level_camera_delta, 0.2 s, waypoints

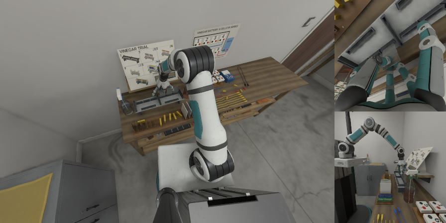R -41 720 656, -8 99 15, -31 -16 94, 0, tips 0 -5 145, 90 -29 145, 6 7 147, -6 7 147, -89 -29 145. Base. Head -5 58. Camera 892, 0 85 53, 100 0 0

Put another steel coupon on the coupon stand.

R500504500500500500500t500510494i500500500m492489492r509490492l500500500
